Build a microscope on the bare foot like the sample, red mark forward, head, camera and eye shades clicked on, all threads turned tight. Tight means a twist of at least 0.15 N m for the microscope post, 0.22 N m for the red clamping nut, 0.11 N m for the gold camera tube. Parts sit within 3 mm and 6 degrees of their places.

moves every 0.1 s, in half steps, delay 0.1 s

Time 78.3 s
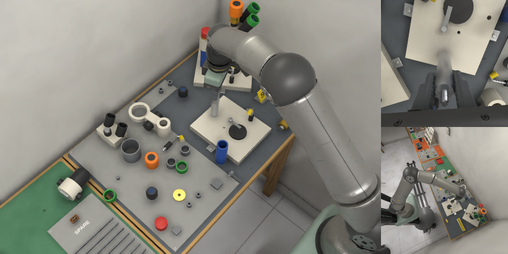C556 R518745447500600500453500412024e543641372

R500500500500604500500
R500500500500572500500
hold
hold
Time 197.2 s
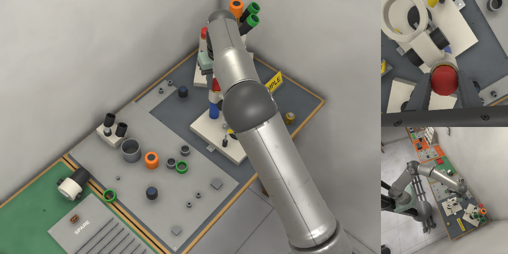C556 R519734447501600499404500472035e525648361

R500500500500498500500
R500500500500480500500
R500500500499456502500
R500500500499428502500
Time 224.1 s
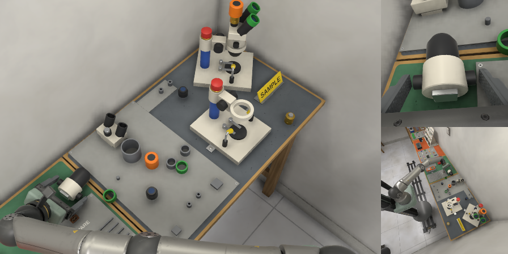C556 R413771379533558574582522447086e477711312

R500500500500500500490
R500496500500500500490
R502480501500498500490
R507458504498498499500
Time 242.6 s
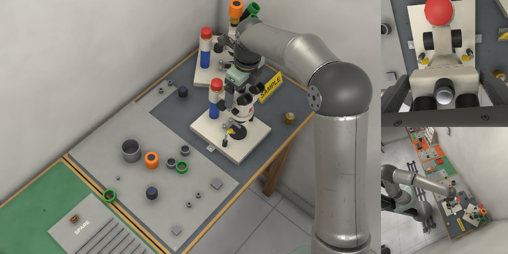C556 R534728432499600500567500574097e560628355

R500468500
R503442504500502500500
R510420512500506500500
R528426534500516500500
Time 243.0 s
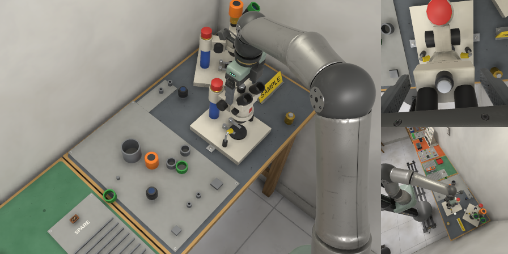C556 R535721432499600500568500574097e560627353

R551456566500530500500
R568490586500540500500
R578510589500548500500
R582532568500550500500
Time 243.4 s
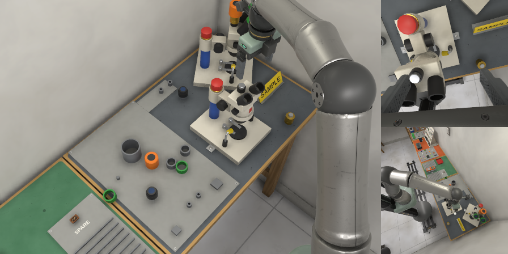C556 R545710445499600500581500558097e562630358

R585562541500552500500
R580582511500552500500
R570594491500548500500
R563598478501544498500
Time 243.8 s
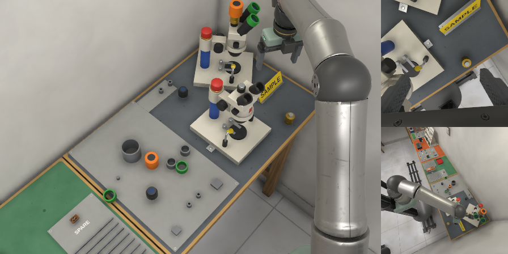C556 R563722454499600500597501522097e566638368

R561598473501542498500
R557594473500538500500
R550586476500534500500
R536570482500526500500
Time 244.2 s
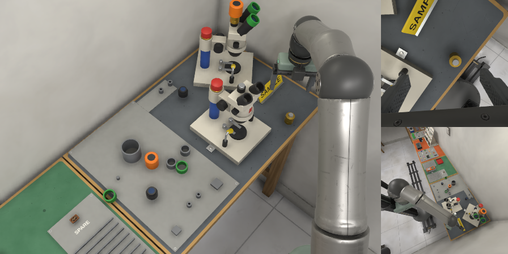C556 R576744449500600500600500490097e569640371

R520552492500514500500
R508532497
hold
hold
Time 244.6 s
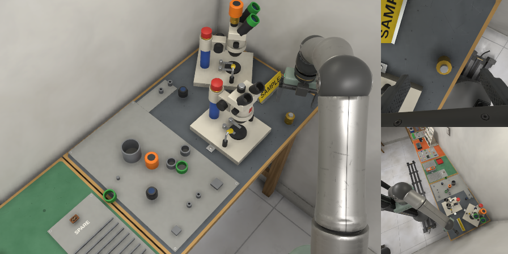C556 R582756447500600500597500478097e570644374

R497498501
hold
hold
R498520495500500500460
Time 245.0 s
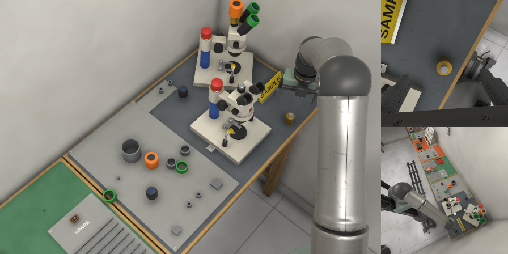C556 R581756447500600500598500478097e570644374

R495544488501500498460
R495560488501498498460
R498564495500498500482
R501552498
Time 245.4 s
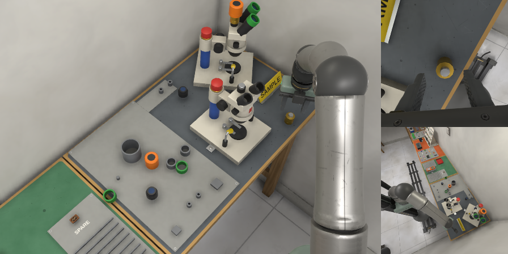C556 R580764445501600500598500479053e569647376

R501536498
R500516500
hold
hold
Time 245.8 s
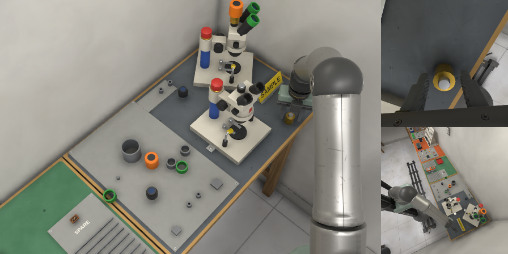C556 R581772445500600500598500479044e570651380

hold
R500500500500500500460
R500500500500500500460
R500500500500500500465
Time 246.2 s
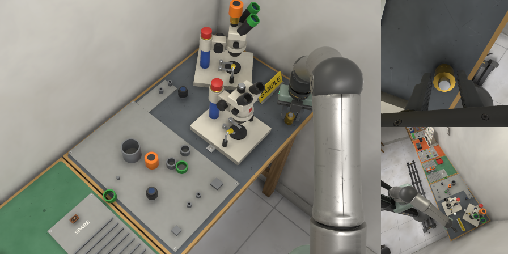C556 R581772445500600500598500479029e570651380

hold
R498488499
R497470501
R491450504500496500500
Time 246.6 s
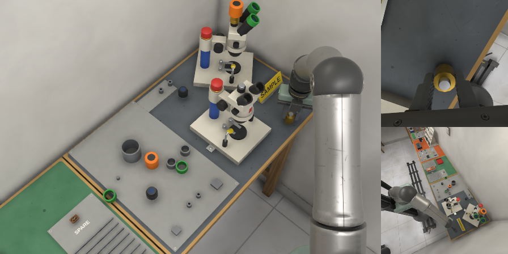C556 R580770445500600500598500479028e570651379

R479438510500490500500
R464424518500484500500
R451412527500478500500
R443404529500474500500
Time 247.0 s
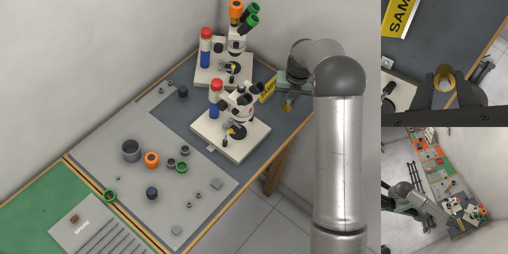C556 R575755448500600501599500488028e568645375

R441400528500474500500
R441400524500474500500
R437400518500472500500
R433404500500470500500
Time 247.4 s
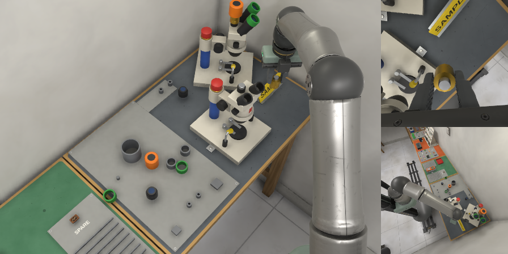C556 R562733453500600501600500508028e564640370

R429410477500470500500
R429420455500470500500
R430432435498470499500
R437446425498474499500
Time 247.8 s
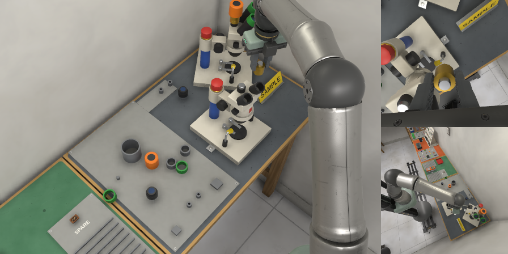C556 R546714447500600501595499531028e560633362

R442456428499478502500
R458476445499484502500
R476504468500490500500
R488516487
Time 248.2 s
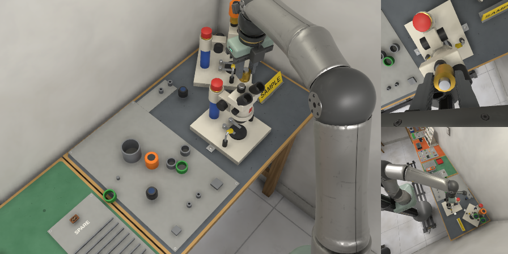C556 R535707433500600501589500545028e558625349

R496510496
hold
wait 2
R500502500
R502506501498498499500
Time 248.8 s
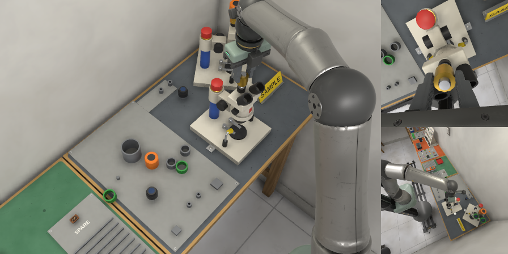C556 R534709432500600501589500546028e558625348

R501510503
R499510502
R500508500
R500508500
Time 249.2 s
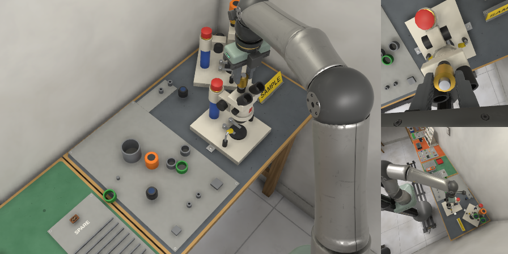C556 R534711433500600500588500547028e558625349

R500510500
R500510500
R500512500
R500506500
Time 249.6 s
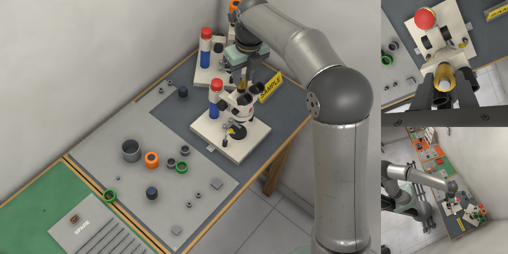C556 R534713433500600500588500547028e557626350

R500500500
hold
hold
hold
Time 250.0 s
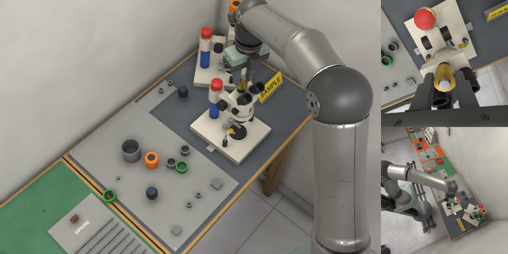C556 R534713433500600500588500547028e557626350

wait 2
R500500500500528500500
R500500500500558500500
R500500500500584500500
R502500501500604500500
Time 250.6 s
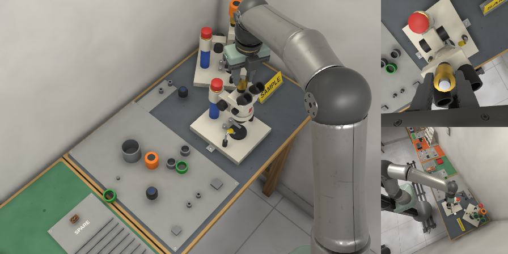C556 R534713433500600500596500527028e556626349

R502500501499612502500
R500500500499614502500
R500500500500616500500
R500502500500616500500
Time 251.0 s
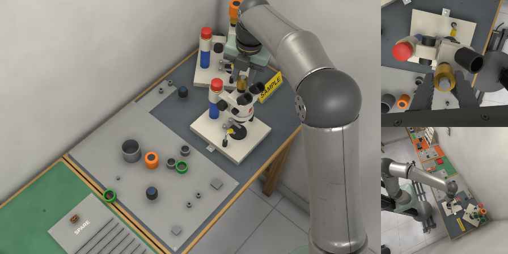C556 R534713433500600500585500448028e552626348

R500502500501614503500
R500502500501614503500
R500502500500614500500
R500502500500616500500
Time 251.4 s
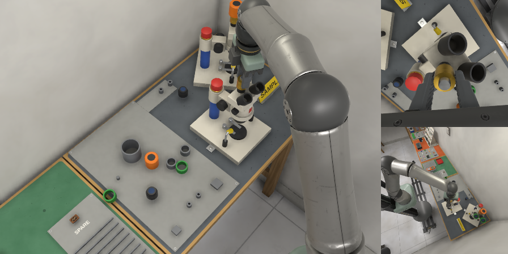C556 R534713432500600500515500401028e547627347

R500502500502616501500
R500502500502614501500
R500502500500614500500
R500502500500608500500
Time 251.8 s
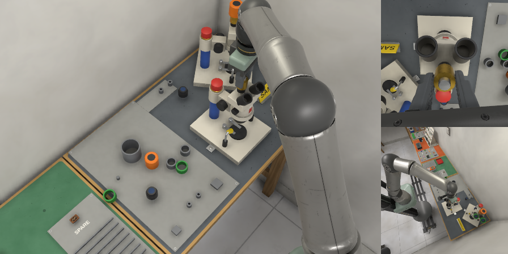C556 R534713432499600500433500425028e542628346

R500502500500566500500
R500502500500522500500
hold
R500502500500500500500
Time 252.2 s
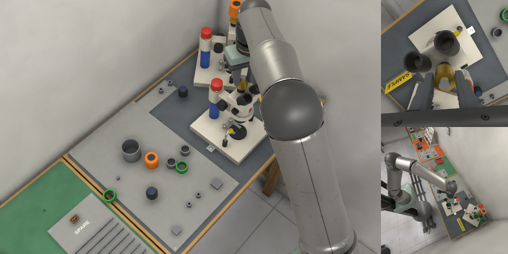C556 R534713432500600501405500468028e538629345

R500502500500500500510
R500502500500500500508
hold
hold
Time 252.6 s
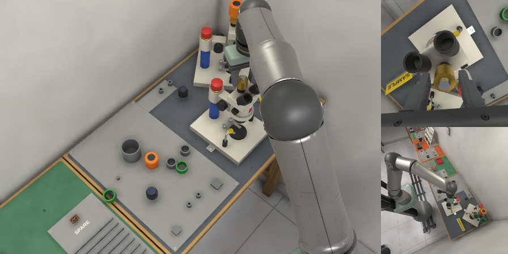C556 R534713432500600500405500469037e538629345

R500500500500494500500
R499500502500474500500
R499500502500448500500
R500500500500420500500
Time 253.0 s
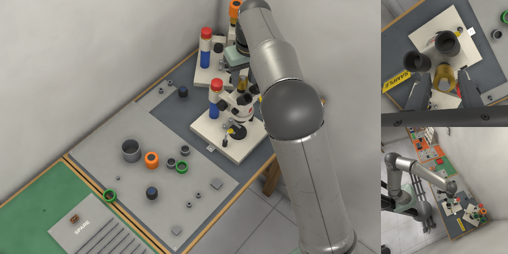C556 R534713432500600500408500461036e539629345

R500498500500400500500
R500498500500392500500
R500500500500390500500
R501500498500390500500
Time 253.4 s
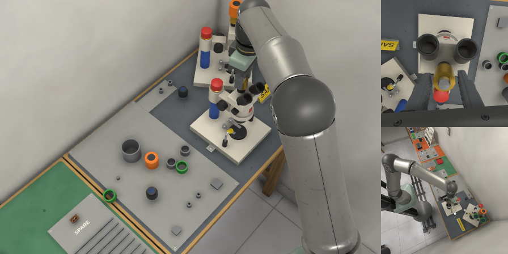C556 R534713432500600500455500410036e544627346

R500500500500390500500
R500500500500390500500
R500500500500392500500
R500500500500392500500
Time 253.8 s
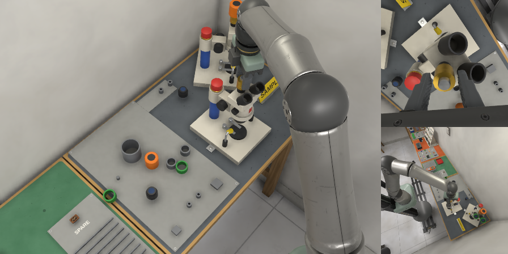C556 R534713432500600500537500407036e548626347

R500500500500390500500
R500500500500390500500
R500500500500390500500
R500500500500390500500
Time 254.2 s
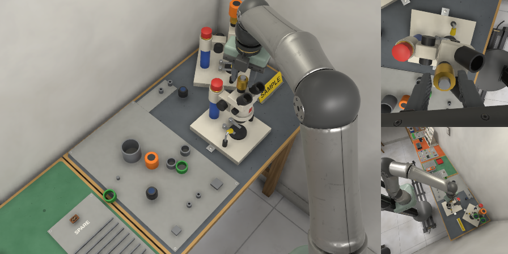C556 R534713432500600500593500464036e553626348

R500500500500390500500
R500500500500390500500
R500500500501390498500
R500498500501390498500
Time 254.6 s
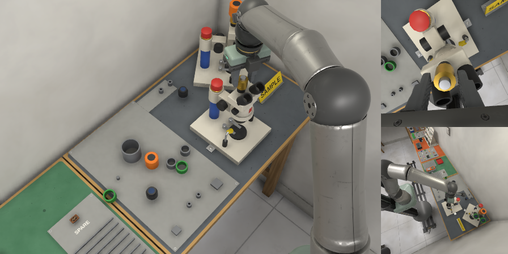C556 R534713432500600500589500546036e557625349

R500498500500390500500e525500508
R502500501498390499500
R502500501500390500500
R498500499500390500500
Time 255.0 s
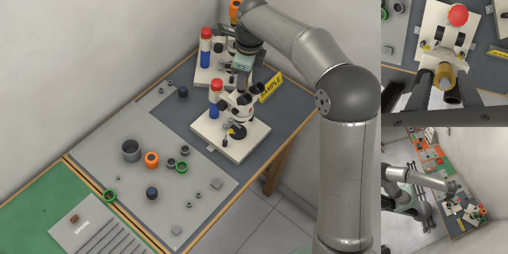C556 R535713432501600500526500597036e562626351

R500500500500390500500
R500502500500390500500
R500500500500398500500
R500500500500436500500
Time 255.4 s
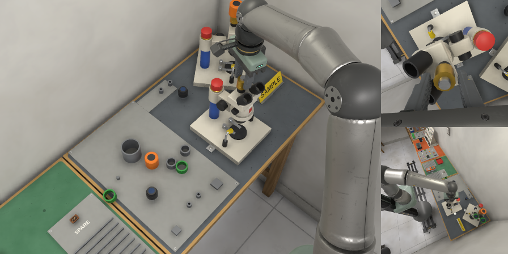C556 R534713432500600501445500584036e566626352

R500500500500478500500
R500500500
hold
R500500500500500500464
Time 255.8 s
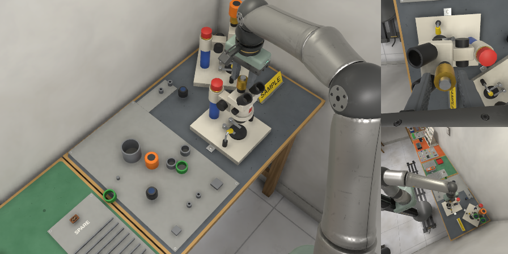C556 R534713432500600501424500565036e567626352

hold
R500500500
hold
R500500500500504500500
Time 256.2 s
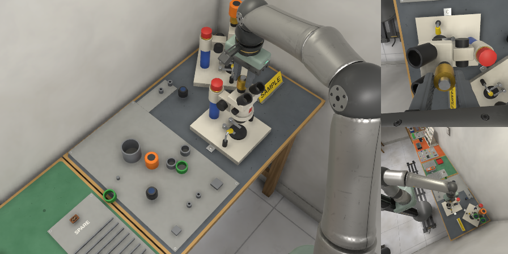C556 R534713432500600501424500565028e567626352

R500500500500526500500
R500500500500552500500
R500500500502580501500
R500500500502600501500
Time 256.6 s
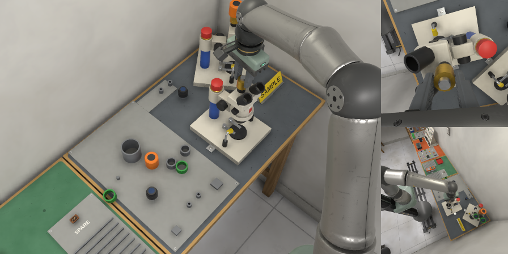C556 R534713432501600500445500583028e566626352

R500500500500608500500
R499500502500610500500
R498500499500610500500
R498500499502610501500
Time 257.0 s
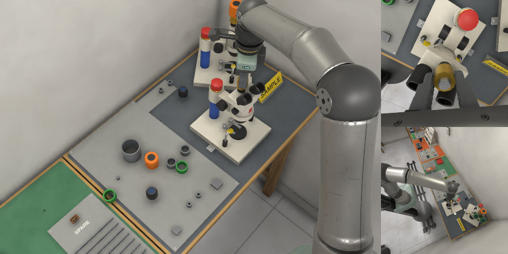C556 R534713432501600500523500597028e562626351

R498500499500610500500
R498500499500610500500
R500500500500610500500
R500500500500610500500
